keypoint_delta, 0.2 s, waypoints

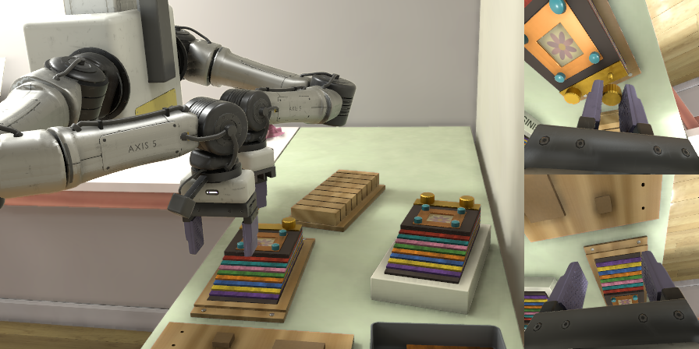R -80 379 876, 0 100 0, -97 0 23, 70. L -47 422 1168, 0 100 0, -59 0 81, 24. Base. Camera 524, -2 30 95, 100 6 0

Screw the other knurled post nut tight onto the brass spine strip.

R500500500 L499499496513500480487500519
